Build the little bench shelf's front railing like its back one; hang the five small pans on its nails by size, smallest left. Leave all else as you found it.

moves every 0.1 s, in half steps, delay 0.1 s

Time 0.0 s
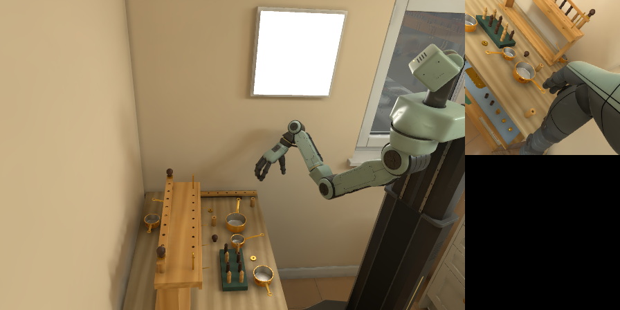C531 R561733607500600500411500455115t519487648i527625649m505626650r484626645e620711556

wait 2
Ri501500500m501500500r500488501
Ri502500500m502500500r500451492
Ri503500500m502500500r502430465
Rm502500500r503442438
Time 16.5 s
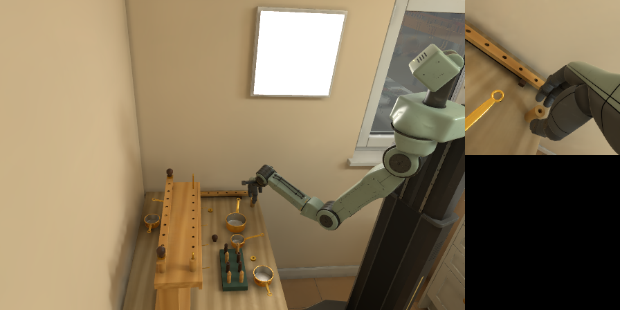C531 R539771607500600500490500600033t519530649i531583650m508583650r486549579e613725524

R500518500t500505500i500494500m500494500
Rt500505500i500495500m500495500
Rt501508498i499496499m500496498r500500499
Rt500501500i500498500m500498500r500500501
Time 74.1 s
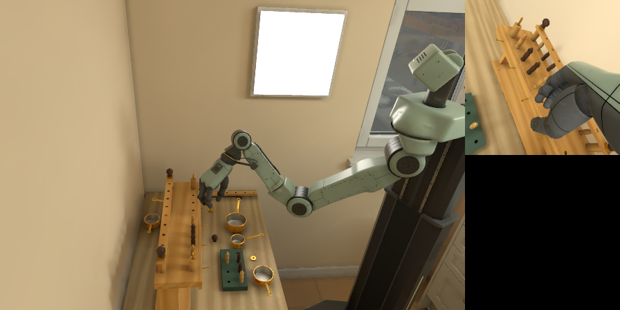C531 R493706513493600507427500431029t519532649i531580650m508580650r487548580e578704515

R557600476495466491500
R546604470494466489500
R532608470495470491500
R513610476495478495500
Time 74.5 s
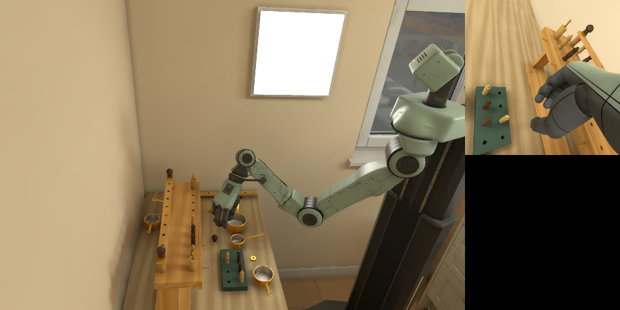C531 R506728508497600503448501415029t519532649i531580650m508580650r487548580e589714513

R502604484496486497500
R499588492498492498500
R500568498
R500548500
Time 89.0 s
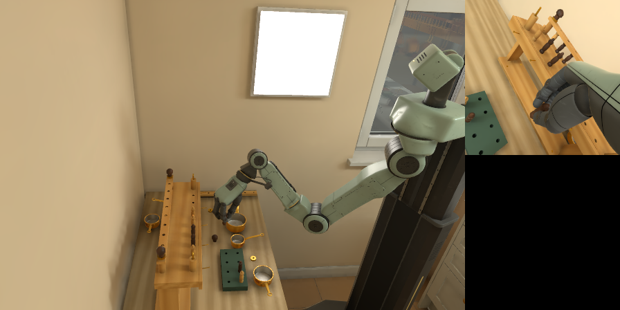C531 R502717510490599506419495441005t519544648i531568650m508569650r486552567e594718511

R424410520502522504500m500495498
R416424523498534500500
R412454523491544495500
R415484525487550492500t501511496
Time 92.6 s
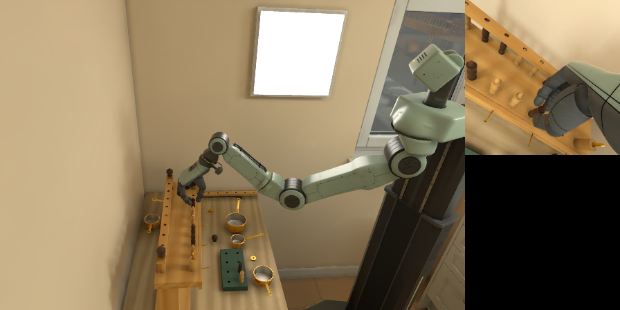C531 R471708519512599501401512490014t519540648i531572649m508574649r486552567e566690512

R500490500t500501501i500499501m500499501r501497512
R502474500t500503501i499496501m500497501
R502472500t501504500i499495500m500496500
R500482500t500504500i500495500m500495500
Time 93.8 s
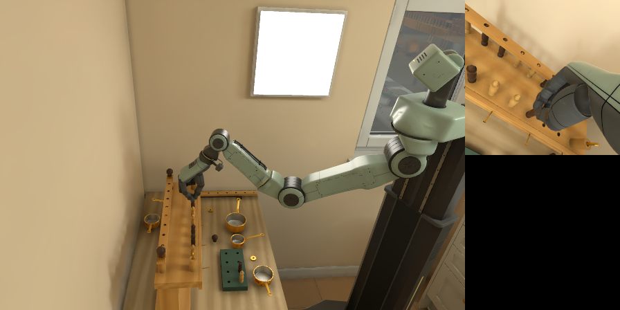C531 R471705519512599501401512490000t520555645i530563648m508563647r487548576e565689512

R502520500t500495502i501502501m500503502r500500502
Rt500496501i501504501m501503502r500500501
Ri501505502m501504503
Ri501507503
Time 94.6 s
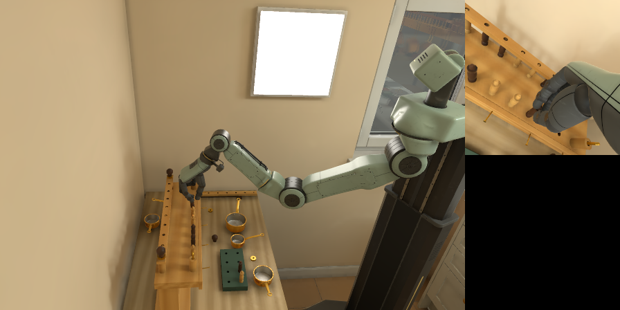C531 R471705519511599501401511490002t519545648i531566650m508567650r487548580e566690512

R505450493502492502500t500493501i500513501m500511501
R522446485505482507500t500490500i499508499m500508499
R541454475510470515500t500490500m500505498
R560482466512460517500
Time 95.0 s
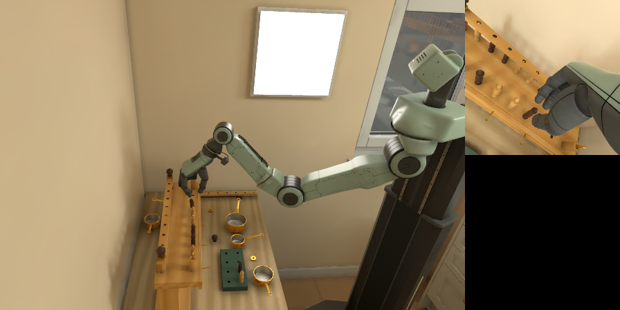C531 R474695517506600505402507480023t519537649i531580651m509579651r487548580e564688512

R575512458512458517500i500500499
R581540455508462513500
R581560457503470506500
R578574464500478500500
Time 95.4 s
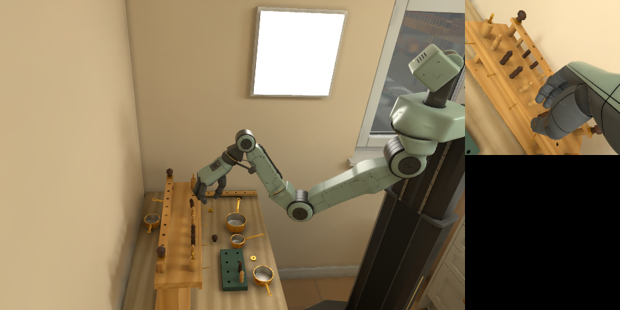C531 R489699508491599513412498453029t519532649i530580650m509580650r487548580e575702509

R572584466496484497500
R568590467493488495500
R563592470491492493500
R559592472491494491500
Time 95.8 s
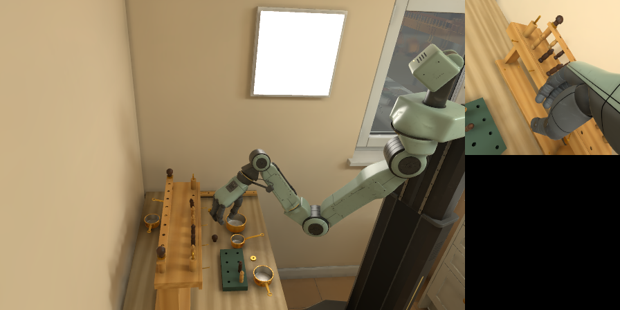C531 R505717501491599509417498444029t519532649i530580650m509580650r487548580e592718506

R555594475491496491500
R549598475491498491500
R542600478493500491500
R534594483495500493500
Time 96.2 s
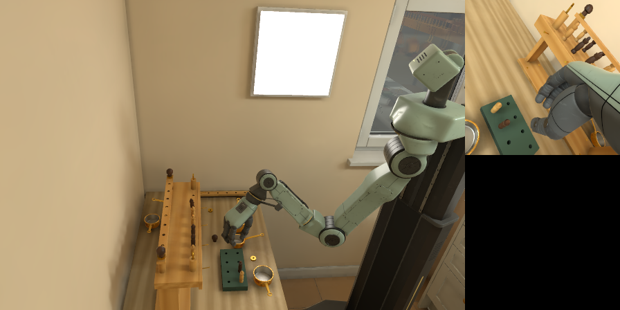C531 R517738495497600503419499442029t519532649i530580650m509580650r487548580e609728502

R523580489496500497500
R511564494
R504548499
R500530500
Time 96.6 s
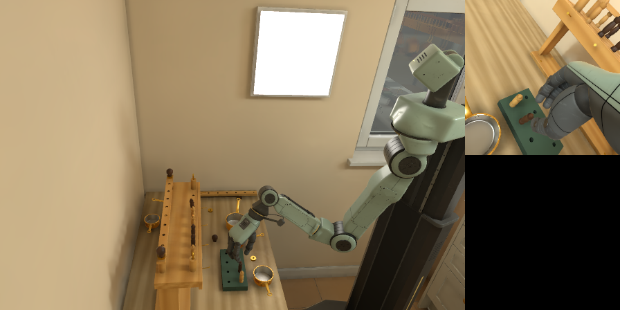C531 R521755493500600500419500442029t519532649i530580650m509580650r487548580e620732500

R500512500
hold
hold
hold
R500514500
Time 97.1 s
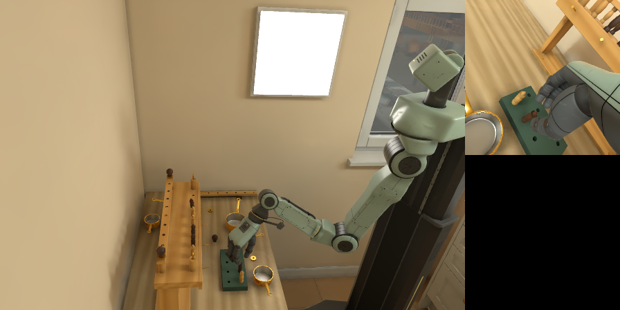C531 R521758493500600500419500442029t519532649i530580650m509580650r487548580e622732500

R500528500
R500536500
R500534500t500502500i500499500m500498500
R500532500500498500500t500505500i500496500m500495500
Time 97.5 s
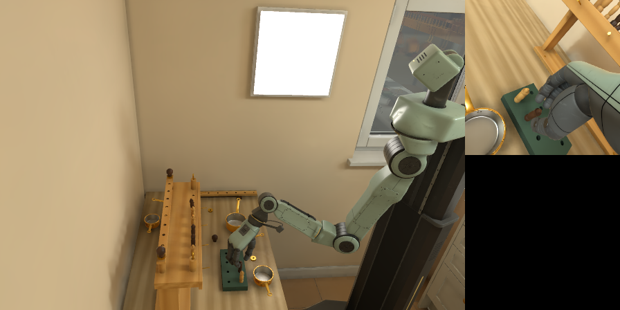C531 R521763493500600500419500442029t519532649i530580650m509580650r487548580e623733500

R500524500t500509500i500492500m500492500
R500514502t500510500i500490500m500490500
Rt500504500i500495500m500495500
R500500500t500504500i500495500m500496500
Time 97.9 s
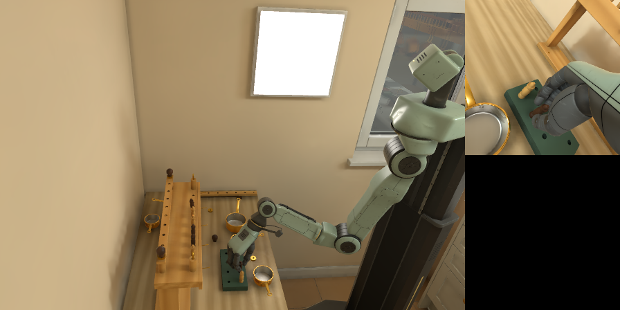C531 R521768493500600500419500441013t519540649i530573650m509572650r487548580e624733500

Rt501505498i500498499m499498499
Rt502515495i499493498m499493497r500500497
Rt503524490i498490495m499489494r500500496
Rt502521492i498489496
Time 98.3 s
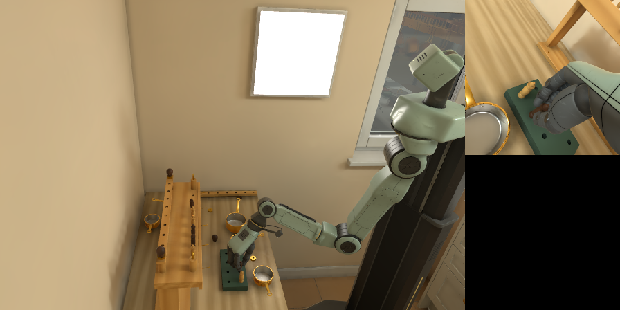C531 R521768493500600500419500441007t519543648i531570650m508569650r487548580e624733500

Ri498488496r500500496
Rt502522492i497486495m499490496
Rr500500497
R500496500t502519492m500493497r500501497
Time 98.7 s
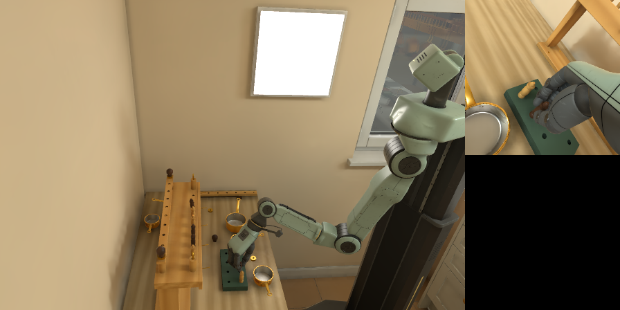C531 R521768493500600500419500441002t520546647i531571650m507566648r487548574e624733500

R500482500t501517493i498486495m501495498r500501497
R500462500t501516494i498488496m501496498r500501497
R498442502500502498500t501515495m500497499r500501497
R493426505502504498500t500508498i498491497m500499500
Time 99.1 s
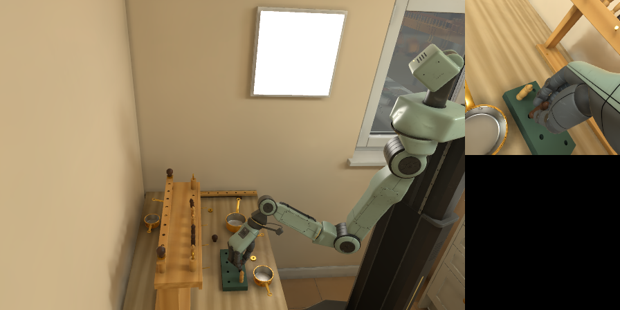C531 R521764493500600500419500441002t520546647i532570650m508565648r487549570e624733500

R483410512504508498500r500501498
R474400519504512498500t500509497i497490497r500502499
R467396524504516498500t500512496i497489496m500497499
R465394527504518498500t500511496i498490497
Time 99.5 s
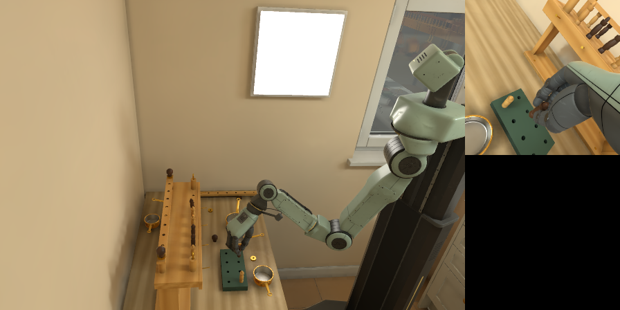C531 R518745496501600502416502446003t520545648i532570650m508566649r486551567e614730501

R461394529504520498500t500510497i498491497m500498499
R457398530504524498500t500505499i498493498m501501501
R452402532502526500500
R444408537502528502500
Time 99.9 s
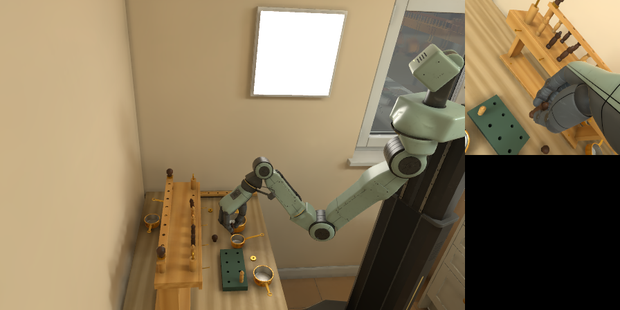C531 R509722502503600504408504461004t519545648i531570650m508566649r486552567e596721505

R435416545500532502500t499504499i498494498
R428428548498534502500t499503499m500501500r500499501
R418444555498534502500r500499502
R413462560499534504500i499495498r500499502
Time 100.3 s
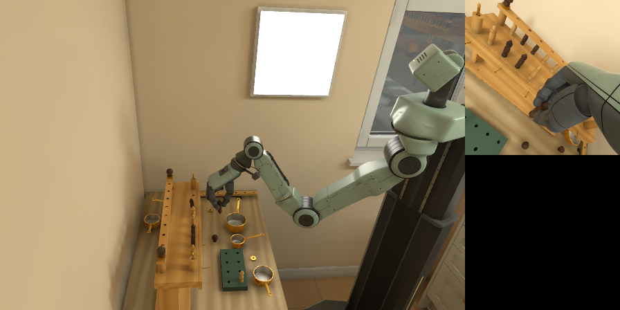C531 R496703512503600503401504483004t519545648i531571650m508566649r486552568e580708509

R411486564499532504500t500503499r500499502
R416506565499530506500t500504499i499494498
R431524557499524506500t500505498
R451536543501516504500t501506498i498493498r500501499
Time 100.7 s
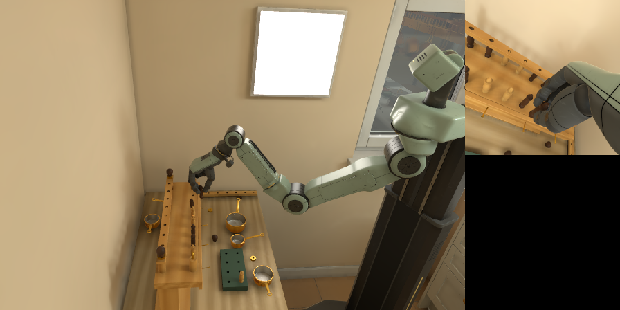C531 R476698525502600500400502508004t519545648i531570650m508566649r487550570e570695513

R475540521502508504500m501500500r500501498
R493536505t501507498i498490497m500499500
R502524500i498491497
R502510500m500499500r500500499
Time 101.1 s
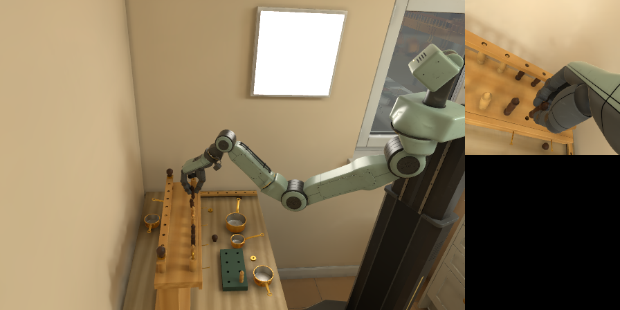C531 R469705531501600500401501516004t519545648i531571650m508566649r487551569e570695514

hold
hold
R502508502499500506500t501506498i498493497m501501500
R504516503498500512500
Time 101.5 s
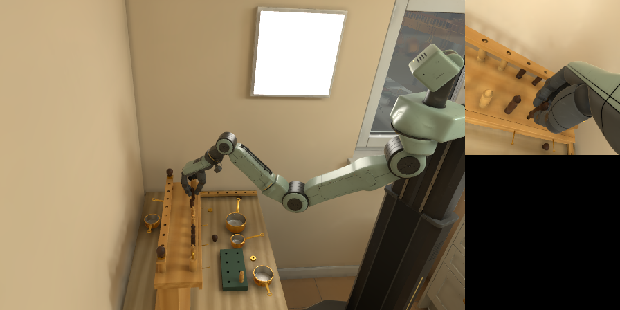C531 R469707531500600500401500516004t519545648i532570650m508566649r487551568e570696514

R504520503497500508500t501505499i498493498r500501500
R502520502499500504500t501507498i498492498m500499500
R502522500t501510497i497489497
R500518498t501509497i497491497
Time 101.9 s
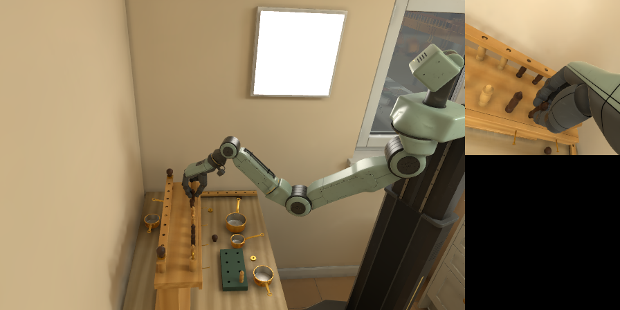C531 R470710532494600499401495516004t519545648i532570650m508566649r487552567e575701514

Rt501508498i498492497m500500501
R500514500t501507498
Rt501506498i498493497m500501500
Ri498493498
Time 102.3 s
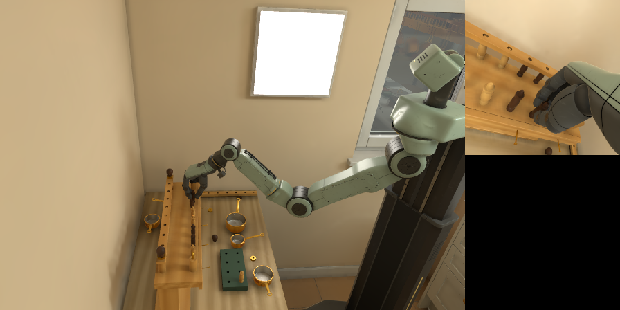C531 R470712532493600499401493516003t519545648i531570650m508565649r487552568e575701514

Rt501504499i499495499
R500506498t500501500i500498500m500500501
R500504500t500500501i500500499
R498502500498500488500t500499500i500500499m500501500
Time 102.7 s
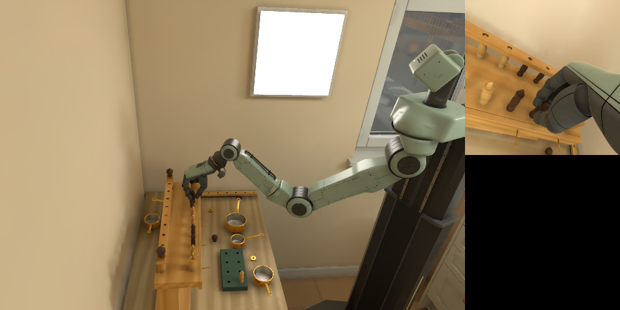C531 R470712532493600499401494516004t519544648i532570651m507566649r487552568e575701514

R496496499499500480500i500501500
R494482497499500476500t500499499m500502500
R491470495499500478500t500497500i499503500m500504501
R496476497500500488500t501494500i499505499m500508500r500498503
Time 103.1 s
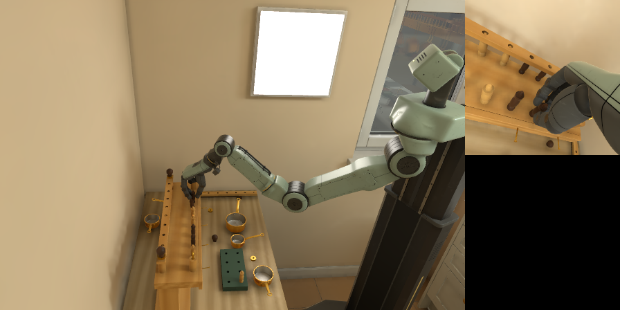C531 R470711532506600498401506516008t518543648i532572650m507567649r487552568e569694515

Rt501494500i499503499m501508500r500497507
Rt501496500i500501500m501505500r500497508
R500500500500500500500t501499501r500499507
R500498500t500502500m500499500r500499506
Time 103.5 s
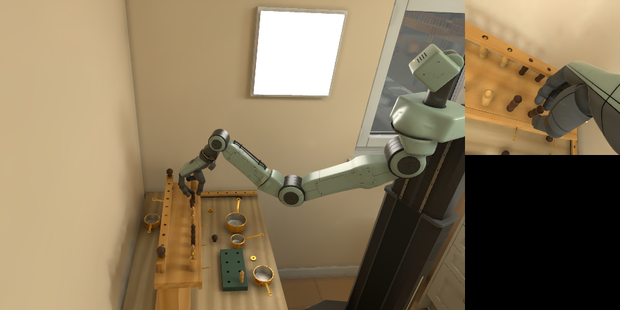C531 R469708531512599498402512516020t519536648i531576650m508576649r487549574e566689515

R500482500t500505500i500497500m500496500
R500470500t500506500i500495500r500500502
R500476500i500495500m500496500
R500488500t500504500i500495500m500496501
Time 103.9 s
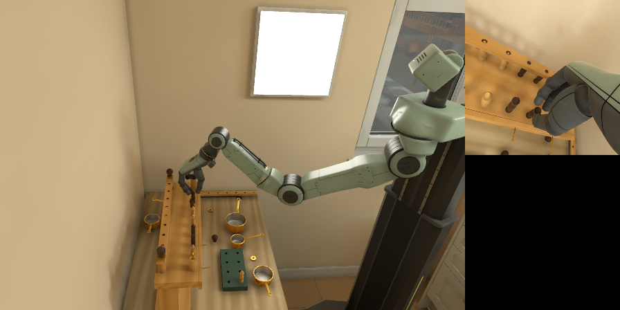C531 R469705531512599498402512516015t519539649i531574650m508573649r487548580e565688515

Rt500501500i500499500m500499501
Rt501507498i499496499m500497499r500500499
Rt500501500i500498500m500498500r500500499
R500504500t500504499i499498499m500497499
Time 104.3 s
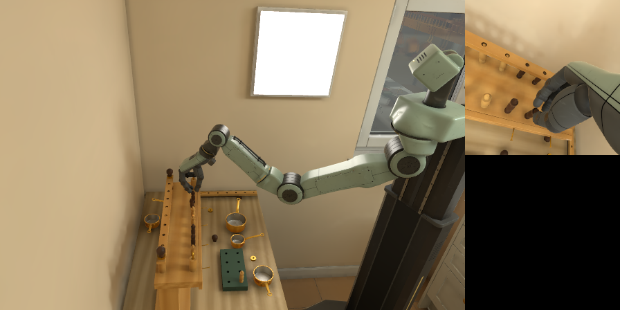C531 R469703531512599498402512516005t520544648i531569650m508569650r487548580e564687515

R502510500t501509497i499496498m499495498r500500497
R502516500t500499500i500501500m500500501r500500501
R502518500m500502501
R502520500t500497501m500501500r500500502
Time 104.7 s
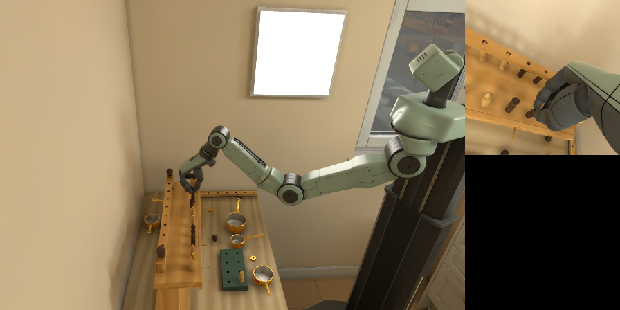C531 R469705531511599498402512516000t520550647i530565648m508565649r487548578e565688515

Rt500504499i500501500m500499499r500500498
Rt500506498r500500496
Ri500501501m500498500
Rt500503499i500502501m500500501r500500496
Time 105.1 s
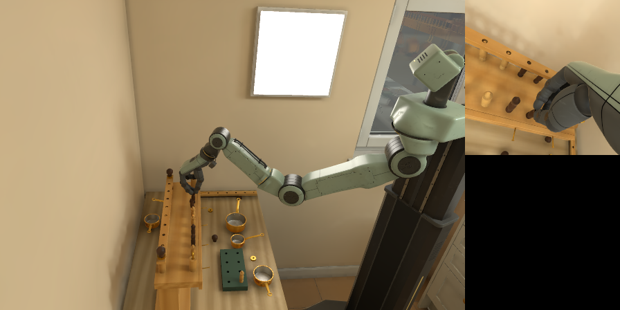C531 R469706531511599498402511516000t520547648i530564648m508565648r487548578e566689515

R502510500
R502496500r500501497
R500476500i501502501m500501500
R500450498500494498500t500497501i501504501m500504500r500500501
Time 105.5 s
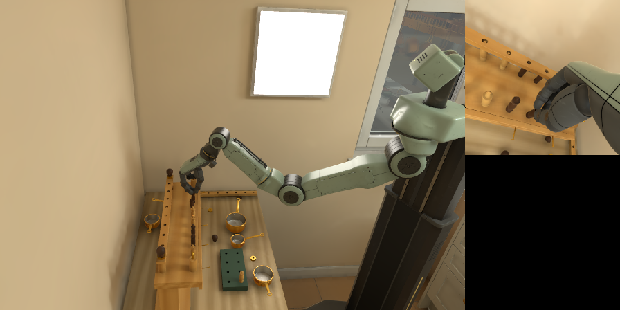C531 R470705531511599498402512516000t520549647i530565648m508565649r487549573e565688515

R501434494502486500500t500488502i501510502m500510501r500499505
R504428487501472504500t500483502i500513501m500514501r500499507
R505428477499458508500
R504446471497448508500i500505500m500506500
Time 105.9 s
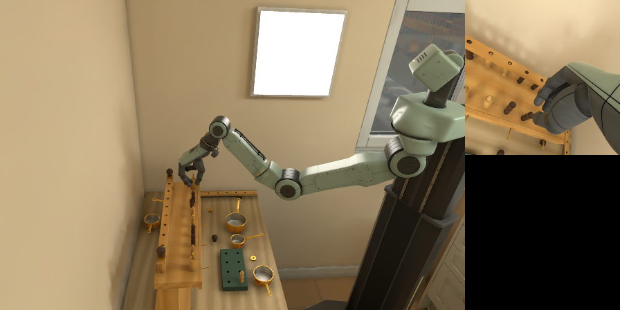C531 R470692530511599500401511504016t520539649i531575650m508574650r487548577e562682517

R506472467497446508500t500497500
R506504467495446509500
R504532469495448507500
R503554477497456504500
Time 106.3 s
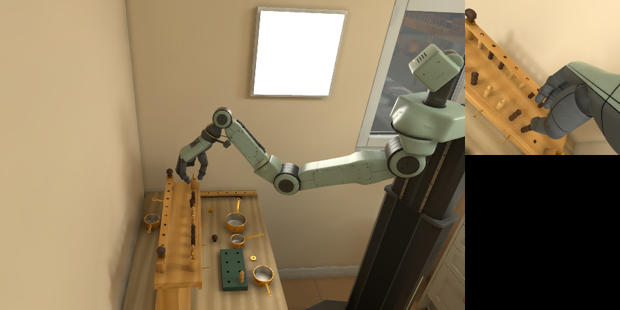C531 R470686523503600501407504465028t520532649i531580650m508580650r487548580e561679519

R500562486497466504500
R501554492498482502500
R502538498
R502520498
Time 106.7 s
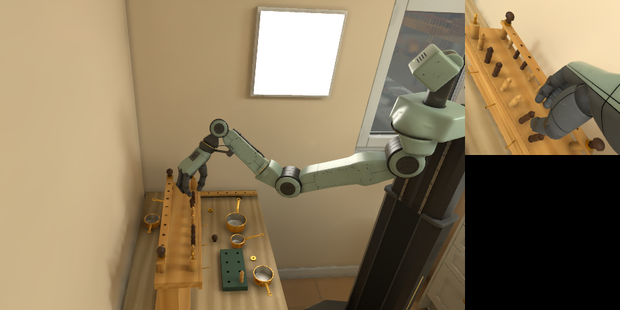C531 R471696520500600500418500442029t520532649i531580650m508580650r487548580e564683520

hold
hold
hold
R496516501
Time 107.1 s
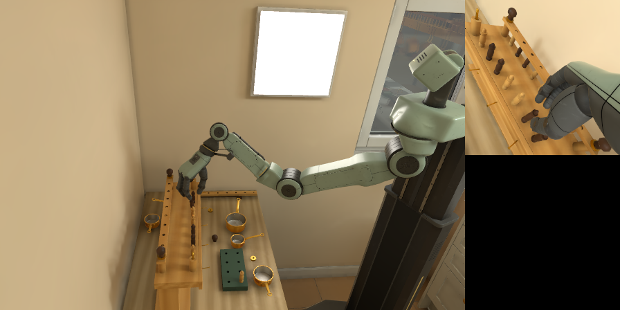C531 R471700519500600500418500442029t520532649i531580650m508580650r487548580e564685520

R494532499500498500500
R494540499
R496538501t500503500i500498500m500498500
R500534500t500506500i500495500m500495500
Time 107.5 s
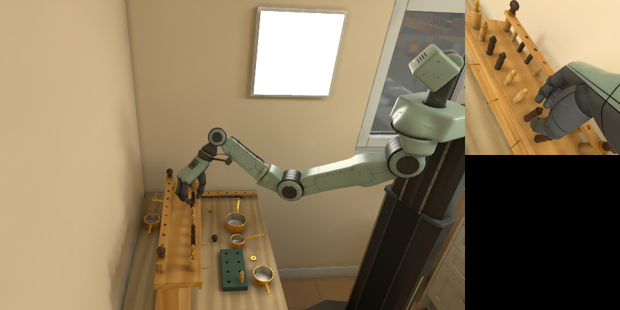C531 R470706519500600500419500441029t520532649i531580650m508580650r487548580e565686519

R502528500i500495500
R500516500t500505500i500494500m500495500
Rt500504500i500494500m500495500
Rt500504500i500494500m500495500
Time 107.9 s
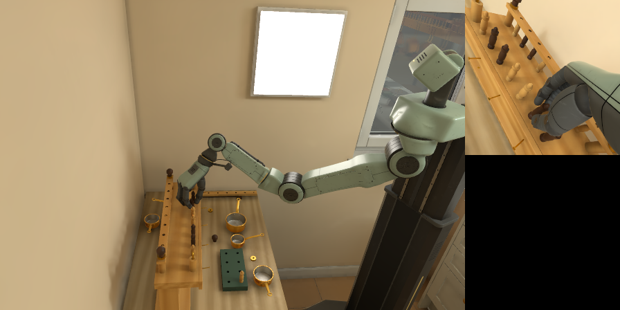C531 R470712519500600500419500441017t520538649i531574650m508575650r487548580e567689519

Rt500505500i500495500m500495500
Rt500503499i500498499m500499499
Rt501510497i499495498m500496498r500501497
Rt501513495i499494497m500495497r500500496
Rt501513495i499493497m500494497
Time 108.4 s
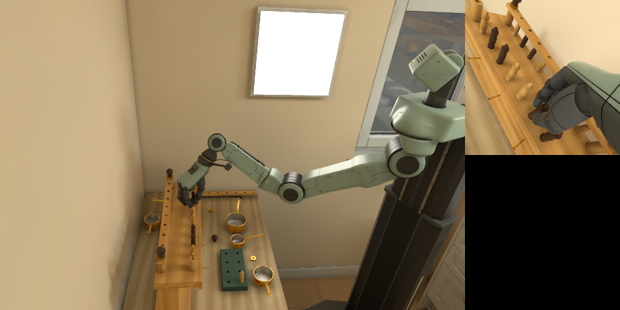C531 R469712519500600500419500441008t520542649i531569650m508570650r487548580e567689519

Rt501514495i498493497r500500497
Rt501515494i498492497m499493497r500500497
Rt502518493i498491497m499492496r500500497
Rt502519493r500501497
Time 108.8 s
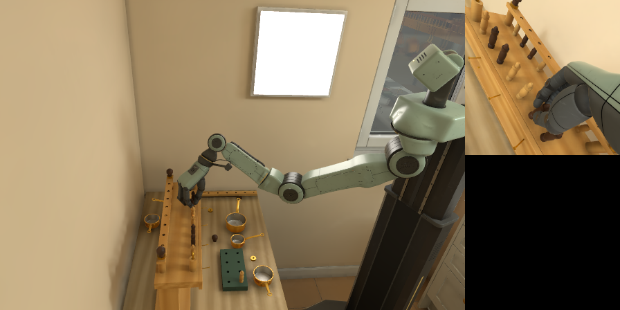C531 R470712519500600500419500441005t520544647i531568649m508569649r487549574e567689519

Rt502521492i498489496m500490496r500501497
Rr500501497
Rt502522492i498489496r500501497
R500496498
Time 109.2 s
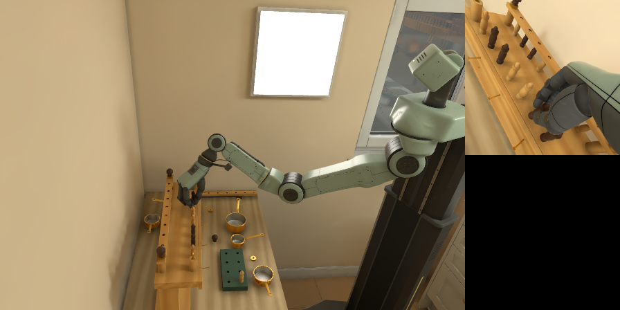C531 R469712519500600500419500441004t520544648i531568649m508569649r487550570e567689519

hold
Rt502519493r500502499
Rt502518493i497491497m499491496
Rt502517494m499492496
R502498502i498492497
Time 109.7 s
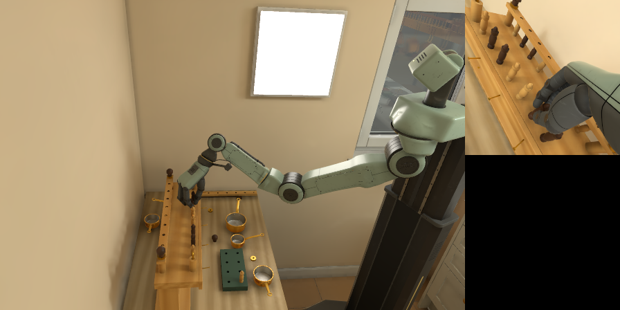C531 R469712519500600500419500441004t520545648i531568650m508569649r487552568e567689519

R506498503t501516495
R508502503m500493497
R506508501t501515495
R502514502
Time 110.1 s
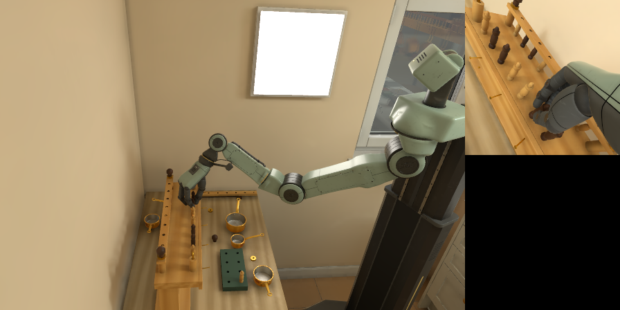C531 R470712520500600500419500441004t520544648i531567649m508569649r487552568e567689519

R502518500i498493497
R502520500t501507498i499497499m500497499
R500520500t501500500i500500501m500500501
R500520500t500499500i500501500m500501500
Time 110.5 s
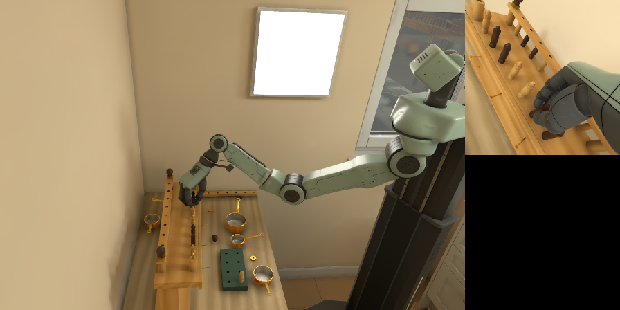C531 R471712520499600500419499441005t519544648i530567649m508569649r487552568e568690519

hold
Rt499499500i500501499m500501499
Ri500501500
Rt500495500i500505500m500505500r500500501
